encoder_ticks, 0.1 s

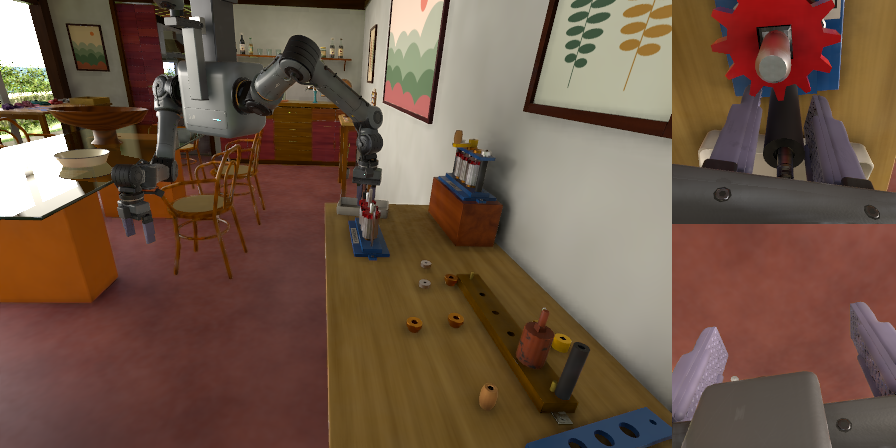R joints 21 -10 -40 84 21 -108 20, 461 42 784, 0 0 -100, 0 -100 0, 94. L joints 127 48 93 111 52 12 -57, 14 665 892, 0 0 -100, 26 -97 0, 34. Torso joints 375. Base. Camera 1084 1097 1303, -82 -42 -40, -47 88 4
2287,1937,1597,3007,2283,823,2281,94,3489,2592,3104,3311,2645,2181,1398,34,375,0,0,2048

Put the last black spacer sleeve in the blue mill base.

2287,1936,1597,3006,2283,824,2281,94,3503,2573,3072,3319,2662,2200,1397,40,375,0,0,2048
